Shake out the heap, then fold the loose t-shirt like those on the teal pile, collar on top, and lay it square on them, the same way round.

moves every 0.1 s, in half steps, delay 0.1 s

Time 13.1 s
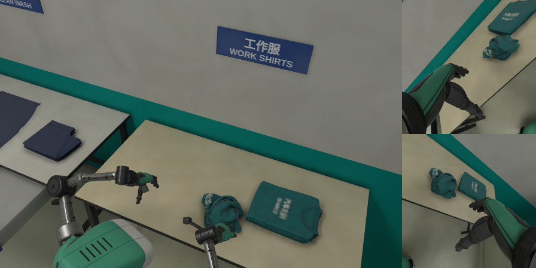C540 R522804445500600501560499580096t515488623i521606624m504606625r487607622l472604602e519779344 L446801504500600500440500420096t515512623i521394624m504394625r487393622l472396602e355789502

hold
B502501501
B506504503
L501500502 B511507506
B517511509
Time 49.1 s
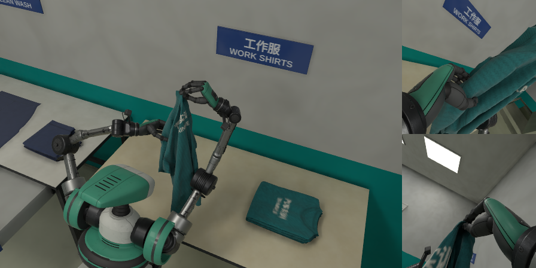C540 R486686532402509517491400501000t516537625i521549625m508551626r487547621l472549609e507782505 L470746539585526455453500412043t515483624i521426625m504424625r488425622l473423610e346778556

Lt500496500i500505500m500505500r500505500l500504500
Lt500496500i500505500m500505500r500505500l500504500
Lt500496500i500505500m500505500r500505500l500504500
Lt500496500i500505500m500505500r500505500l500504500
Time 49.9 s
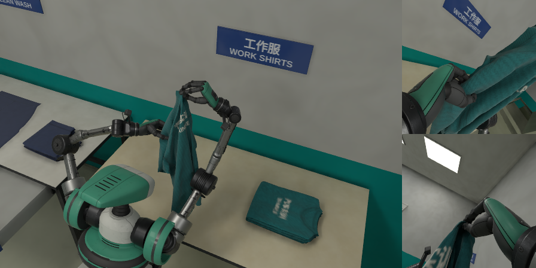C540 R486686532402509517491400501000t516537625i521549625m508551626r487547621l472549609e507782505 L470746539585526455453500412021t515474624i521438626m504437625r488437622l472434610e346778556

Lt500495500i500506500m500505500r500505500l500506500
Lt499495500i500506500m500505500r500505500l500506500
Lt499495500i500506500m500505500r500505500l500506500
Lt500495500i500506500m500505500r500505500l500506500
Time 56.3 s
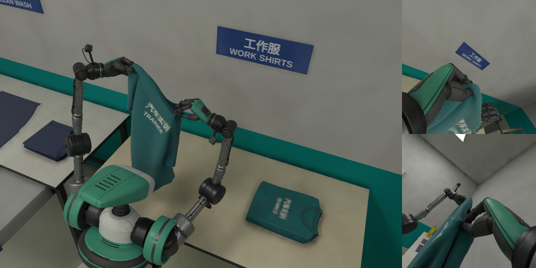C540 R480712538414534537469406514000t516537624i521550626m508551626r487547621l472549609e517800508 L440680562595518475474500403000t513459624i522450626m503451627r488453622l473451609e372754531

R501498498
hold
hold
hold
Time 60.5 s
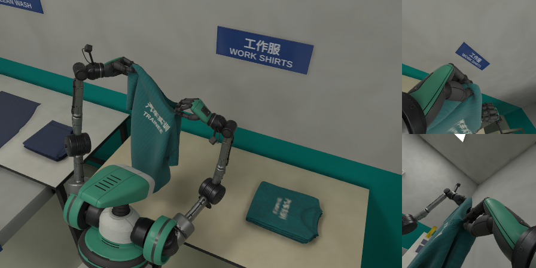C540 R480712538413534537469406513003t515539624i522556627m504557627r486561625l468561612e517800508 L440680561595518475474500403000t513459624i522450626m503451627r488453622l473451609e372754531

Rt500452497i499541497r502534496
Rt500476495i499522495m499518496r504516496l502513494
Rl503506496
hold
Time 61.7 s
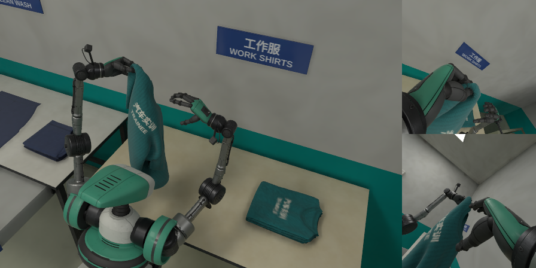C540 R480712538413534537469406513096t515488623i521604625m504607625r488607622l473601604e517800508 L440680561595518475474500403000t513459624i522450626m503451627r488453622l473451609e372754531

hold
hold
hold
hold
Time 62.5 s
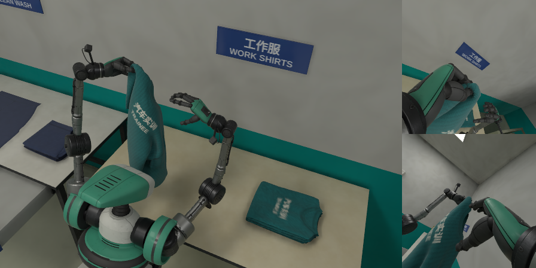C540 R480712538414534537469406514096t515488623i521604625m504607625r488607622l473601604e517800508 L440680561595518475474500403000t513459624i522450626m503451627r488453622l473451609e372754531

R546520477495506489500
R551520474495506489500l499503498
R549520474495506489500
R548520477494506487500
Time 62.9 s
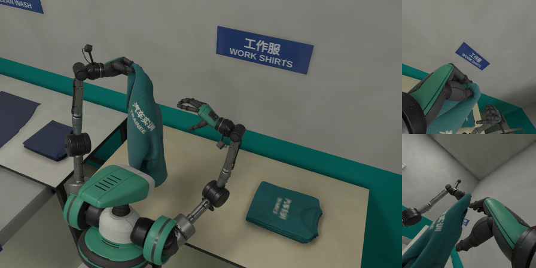C540 R490717533418541539463409518096t515488623i521604625m504607625r488607622l473601604e521800504 L440680561595518475474500403000t513459624i522450626m503451627r488453622l473451609e372754531

R539524483490508494500
R520532490479512508500
R508538498471514516500
R504538501470516521500
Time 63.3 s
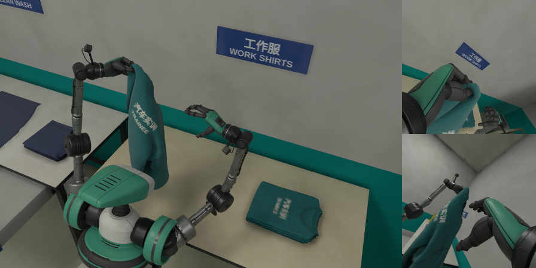C540 R496723530420545540465411531096t515488623i521604625m504607625r488607622l473601604e526803499 L440680561595518475474500403000t513459624i522450626m503451627r488453622l473451609e371754531

R506538500470516521500
R506540498470514521500
R504540499470514521500
R504538499470514521500
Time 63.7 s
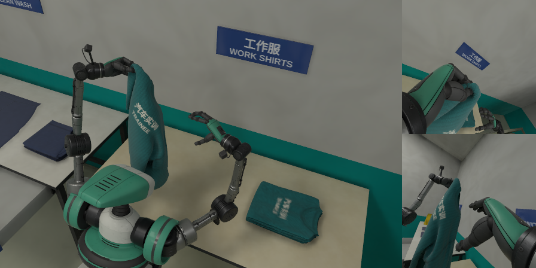C540 R497731530418541539484417553096t515488623i521604625m504607625r488607622l473601604e531814495 L440680561595518475474500403000t513459624i522450626m503451627r488453622l473451609e372754531

R504538499470516521500
R504538499470516521500
R504538499470514521500e519532457
R506538498470514519500
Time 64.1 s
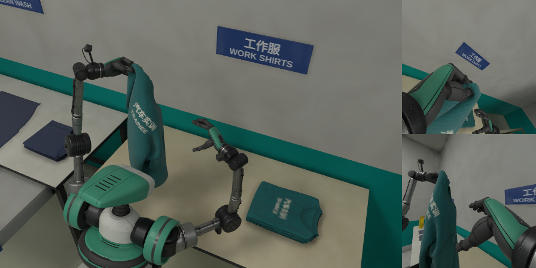C540 R498739530416536541503429570096t515488623i521604625m504607625r488607622l473601604e535823488 L440680561595518475474500403000t513459624i522450626m503451627r488453622l473451609e372754531

R506540498470514519500
R504538499470514521500
R504538501470516521500
R504538501470516519500
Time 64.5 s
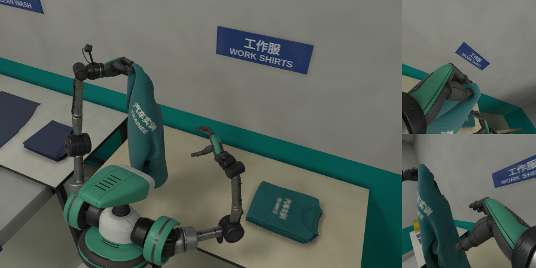C540 R499748530415532542521448583096t515488623i521604625m504607625r488607622l473601604e539829479 L440680561595518475474500403000t513459624i522450626m503451627r488453622l473451609e372754531

R504538499470514519500
R503538497470514521500
R504540499470516521500
R504540499470516521500
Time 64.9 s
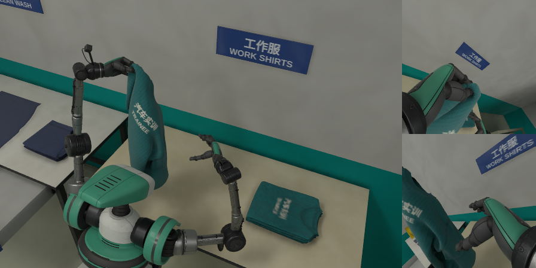C540 R500756531415529545537471588096t515488623i521604625m504607625r488607622l473601604e540833470 L440680561595518475474500403000t513459624i522450626m503451627r488453622l473451609e372754531

R506538498470514519500
R506538498470514519500
R504530499475512515500
R500514500488506508500
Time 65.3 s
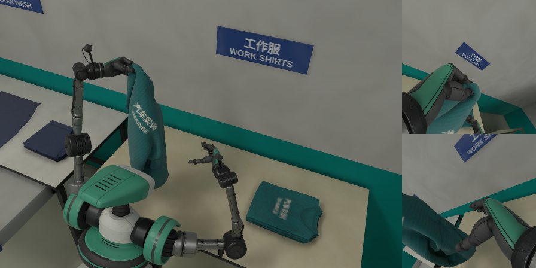C540 R502764530416526548549496587096t515488623i521604625m504607625r488607622l473602604e541834462 L440680561595518475474500403000t513459624i522450626m503451627r488453622l473451609e372754531

hold
hold
hold
hold
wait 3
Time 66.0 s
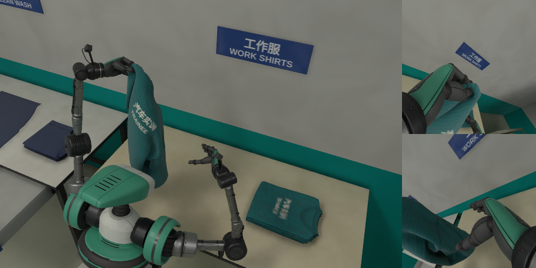C540 R502765531417526549550500586096t515488623i521604625m504607625r488607622l473602604e542834460 L440680561595518475474500403000t513459624i522450626m503451627r488453622l473451609e372754531

hold
hold
hold
hold
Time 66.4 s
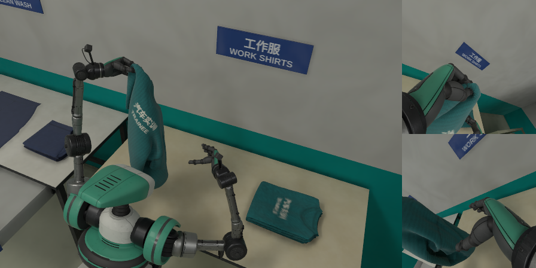C540 R502765531417526549550500586096t515488623i521604625m504607625r488607622l473602603e542834460 L440680561595518475474500403000t513459624i522450626m503451627r488453622l473451609e372754531

hold
hold
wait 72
R498498507500492500500 L499504496499508496500
R494498514501484502500 L496510493498516492500
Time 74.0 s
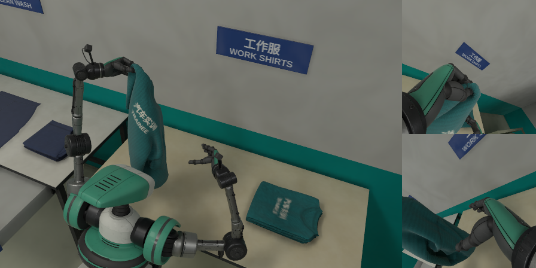C540 R502765531417526549550500586096t515488623i521604625m504607625r488607622l472603603e541834460 L440680561595518475474500403000t513459624i522450626m503451627r488453622l473451609e372754531

R491498521501480502500 L495514495495518491500
R494498522500480500500 L493514496495520491500m503515491
R495496518500480500500 L495512491495520491500
R494498516501480502500 L495512489495520491500
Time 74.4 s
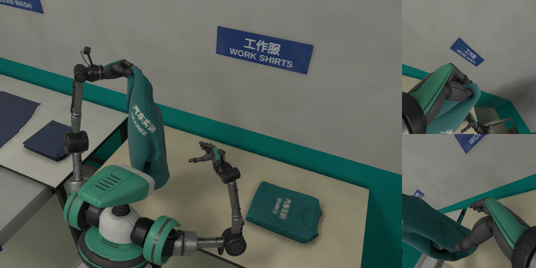C540 R500765534411526537539500592096t515488623i521604625m504607625r488607622l472603603e541834466 L439682560592511463463499407000t513459624i522450626m503450627r488453622l473451609e366759541

R492498517501480502500 L497512488496520493500
R493498519501480502500 L496512493496520493500
R493496519501482502500 L496512493495520491500
R493496519501482502500 L496514493495520491500
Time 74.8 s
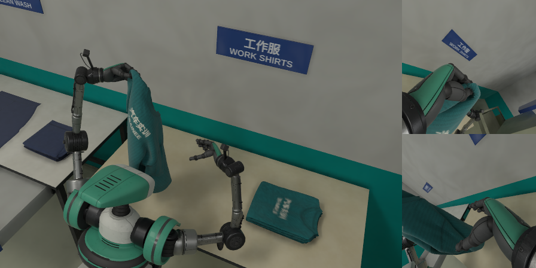C540 R499764537406525523524500597096t515488623i521604625m504607625r488607622l472603603e540834473 L438684557587504450450499413000t513459624i522450626m502450627r488453622l473451609e363765549

R493498519501480502500 L498510492498520494500
R493498519501480502500 L498506492497522497500
R493498519500480500500 L500504494497524497500
R493496519500482500500 L500504494497524497500
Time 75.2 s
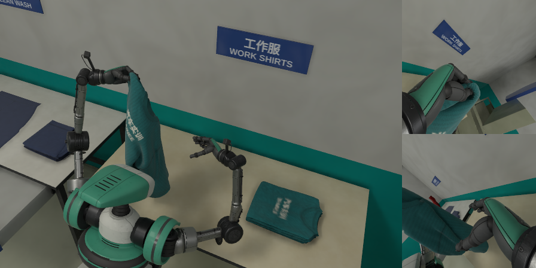C540 R497764541403523510510500599096t515488623i521604625m504607625r488607622l472603603e538833481 L437686555578499438438500422000t513459624i522450626m502450627r488453622l473451609e363770554

R493498521499482502500 L498504494497522497500
R493498519501480502500 L498506494498522499500
R493496519501480502500 L498506494498522499500
R493496519501482502500 L500504494497522497500
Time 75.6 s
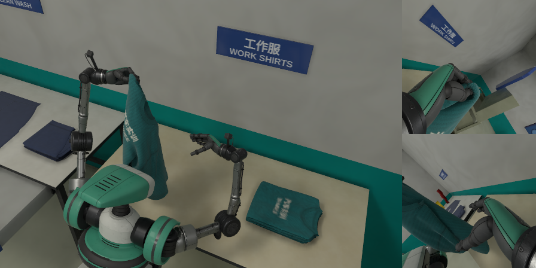C540 R496764545403523496496501600096t515488623i521604625m504607625r488607622l472603603e535831488 L437688554567496426426499433000t512458624i522450626m502450627r488453622l473451609e366772556

R491498519500482500500 L498504494497522497500
R491498519500480500500 L498504494495524497500
R490498517501480502500 L500504492496524499500
R493498519501480502500 L500504494498522499500
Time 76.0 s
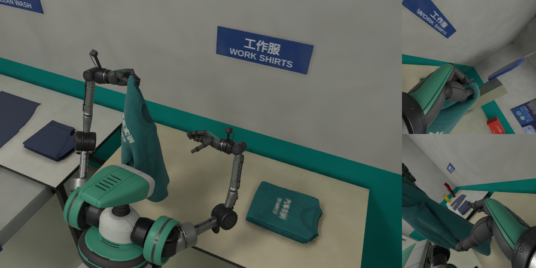C540 R494763548404522482481501598096t515488623i521604625m504607625r488607622l472603603e531828495 L436688552554493416416500446000t512458624i522450626m502450627r488453622l473451609e370773557

R493496519500482500500 L500504492497522497500
R490496517500482500500 L500506492497522497500
R492498510501488502500 L499504496498514499500
hold
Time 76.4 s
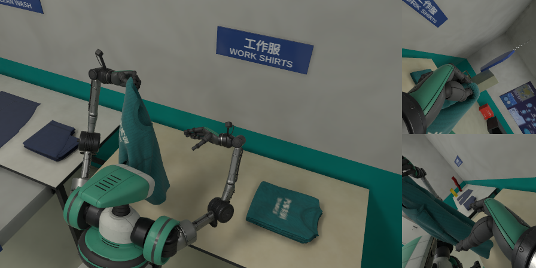C540 R492763552408521468468500595096t515488623i521604625m504607625r488607622l472603603e527824501 L435690551539490409408500461000t512458624i522450626m502450627r488453622l473451609e375774558

hold
hold
hold
hold
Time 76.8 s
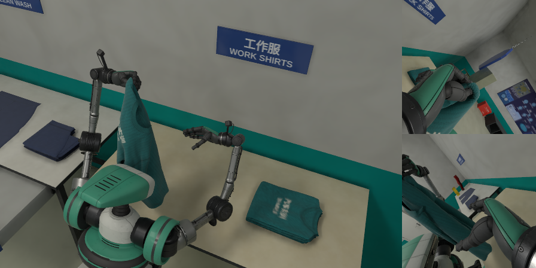C540 R492763552408521466466500594096t515488623i521604625m504607625r488607622l472603603e527824502 L435690551537489408407500462000t512458624i522450626m502450627r488453622l473451609e375774558

hold
L499498498
hold
hold
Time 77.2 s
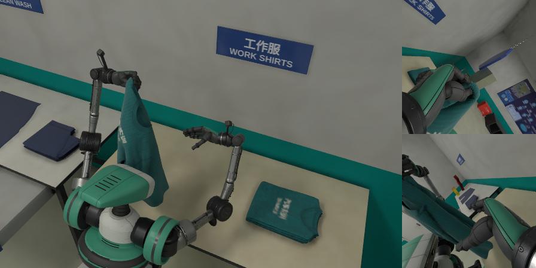C540 R492763552408521467466500594096t515488623i521604625m504607625r488607622l472603603e527824502 L435690551537489408407500462000t512458624i522450626m502450627r488453622l473451609e375774558

hold
hold
hold
hold
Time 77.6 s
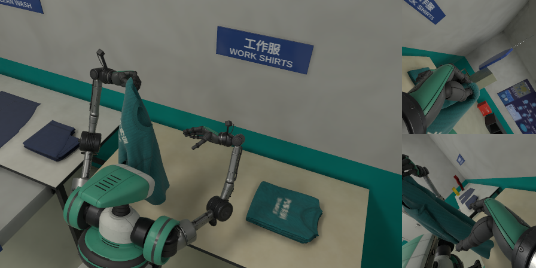C540 R492763552408521467466500594096t515488623i521604625m504607625r488607622l472603603e527824502 L435690551537489408407500462000t512458624i522450626m502450627r488453622l473451609e375774558

hold
hold
hold
hold
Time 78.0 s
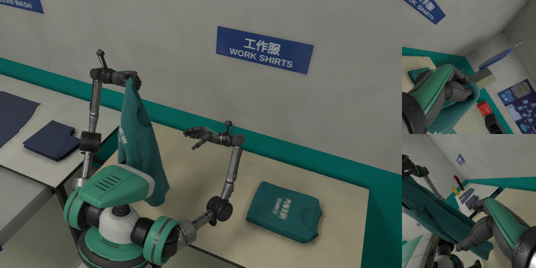C540 R492763552408521467466500594096t515488623i521604625m504607625r488607622l472603603e527824502 L435690551537489408407500462000t512458624i522450626m502450627r488453622l473451609e375774558

hold
hold
hold
hold
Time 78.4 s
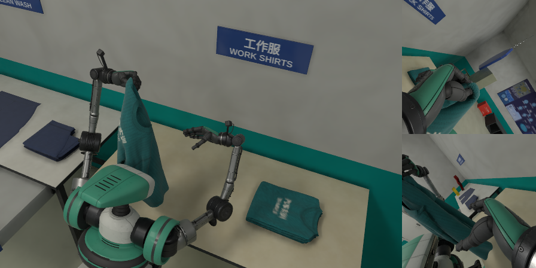C540 R492763552408521467466500594096t515488623i521604625m504607625r488607622l472603603e527824502 L435690551537489408407500462000t512458624i522450626m502450627r488453622l473451609e375774558

hold
hold
hold
hold
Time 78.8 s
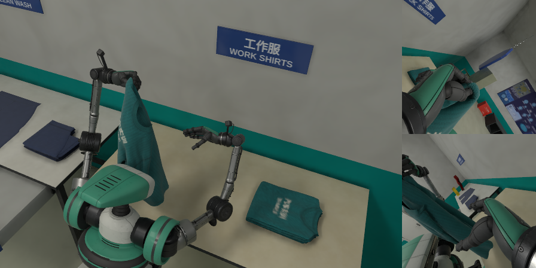C540 R492763552408521467466500594096t515488623i521604625m504607625r488607622l472603603e527824502 L435690551537489408407500462000t512458624i522450626m502450627r488453622l473451609e375774558

hold
hold
hold
hold
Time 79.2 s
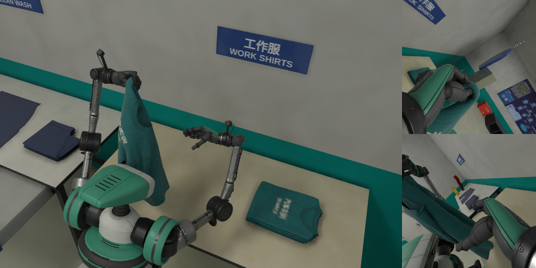C540 R492763552408521467466500594096t515488623i521604625m504607625r488607622l472603603e527824502 L435690551537489408407500462000t512458624i522450626m502450627r488453622l473451609e375774558

hold
hold
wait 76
R485502490t500509502i500497501m500497500r500497500l500497502
R468504482t500515502i500492501m500491500r500492500l500493504
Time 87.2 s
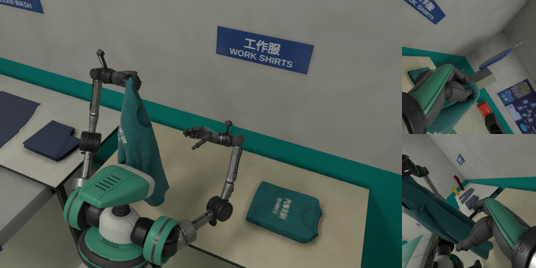C540 R492763552408521467466500594096t515488623i521604625m504607625r488607622l472603603e527824502 L435690551537489408407500462000t512458624i522450626m502450627r488453622l473451609e375774558

R459506478t500517501i500489500m500487500r500489500l500490505
R459504480t500513500m500487500r500489500l500490504
R461506480t500511500i500496498m500488500r500489500l500490503
R461506480t500509500i500494499m500488500r500489500l500489501
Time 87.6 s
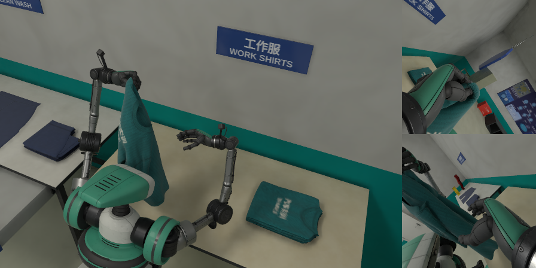C540 R483764548408521467466500594070t515507624i521592626m504592625r488593622l472591609e527829501 L435690551537489408407500462000t512458624i522450626m502450627r488453622l473451609e375774558

R461506480t500509500i500488500m500488500r500489500l500487500
R461506480i500487500m500488500r500488500l500495500
R461506480i500488500m500495500r500494500l500496500
R461506480t500502500i500495500m500496500r500495500
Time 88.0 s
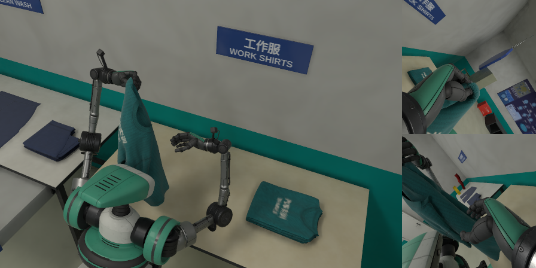C540 R475765544408521467466500594046t515517624i521579625m504577625r488579622l472579609e527833500 L435690551537489408407500462000t512458624i522450626m502450627r488453622l473451609e375774558

R461506480t500498500i500500501m501500500r500497500
R461506480t501509499i500496500m500496500
R461506480t500501500i500498500m500499500
R461506480t500507499i500494499m500498500
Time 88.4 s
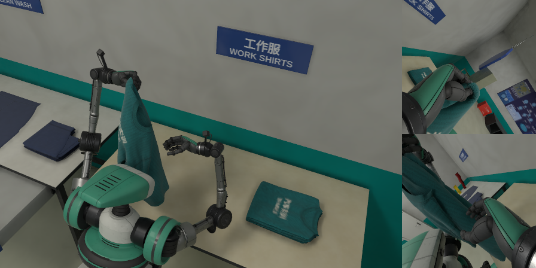C540 R467767540408521467466500594038t515521624i521574626m504574625r488575622l472577609e527836500 L435690551537489408407500462000t512458624i522450626m502450627r488453622l473451609e375774558

R461506480t500498500i500501500m500501500
R464506481i500501500
R476504488
hold
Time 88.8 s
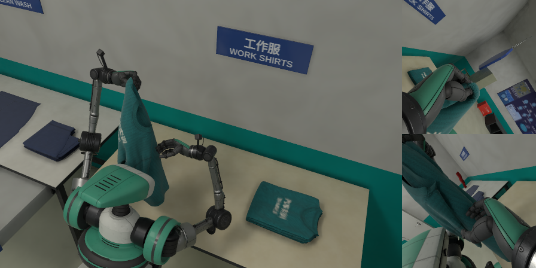C540 R459768536408521467466500594038t515521624i521574625m504575625r488575622l472577609e526838500 L435690551537489408407500462000t512458624i522450626m502450627r488453622l473451609e375774558

R499498498
hold
hold
hold
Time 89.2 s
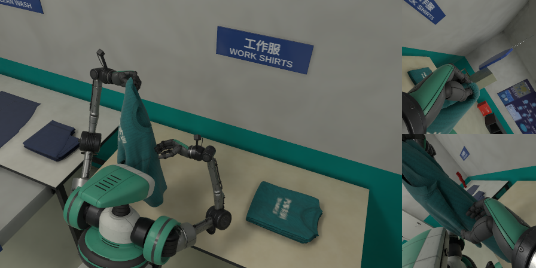C540 R459768536408521467466500594039t515520624i521574625m504575625r488575622l472577609e526838500 L435690551537489408407500462000t512458624i522450626m502450627r488453622l473451609e375774558

hold
hold
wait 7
R490502492
R478506487
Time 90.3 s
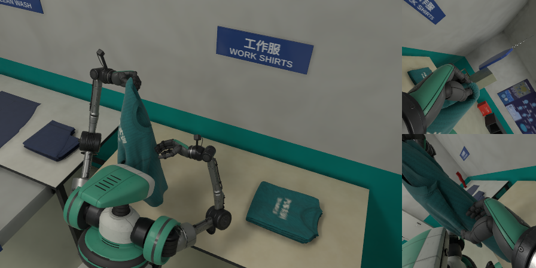C540 R458768536408521467466500594039t515520624i521574625m504575625r488575622l472577609e526838500 L435690551537489408407500462000t512458624i522450626m502450627r488453622l473451609e375774558

R473506485m500499500
R475506486
R476506488
R475504490
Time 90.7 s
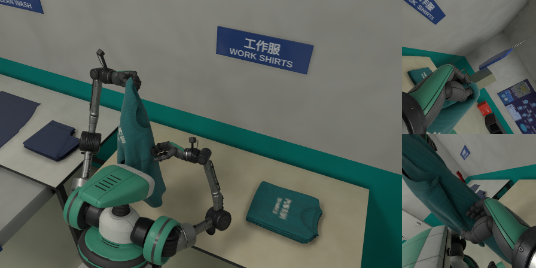C540 R453770533408521467466500594039t515520624i521574625m504574625r488575622l472577609e526839499 L435690551537489408407500462000t512458624i522450626m502450627r488453622l473451609e375774558

R475504492
R475504492
R478504494
R479504493
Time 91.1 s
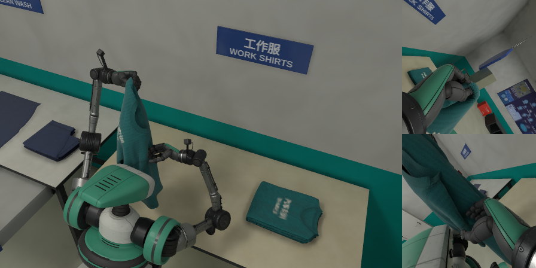C540 R448771531408521467466500594039t515520624i521574625m504574625r488575622l472577609e525840500 L435690551537489408407500462000t512458624i522450626m502450627r488453622l473451609e375774558

R486502495
hold
hold
R499500498
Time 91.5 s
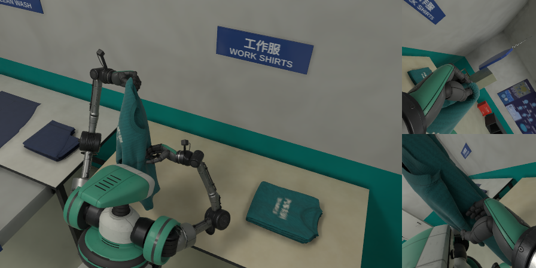C540 R446771531408521467466500594039t515520624i521574625m504574625r488575622l472577609e525840500 L435690551537489408407500462000t512458624i522450626m502450627r488453622l473451609e375774558

hold
hold
hold
R500500500
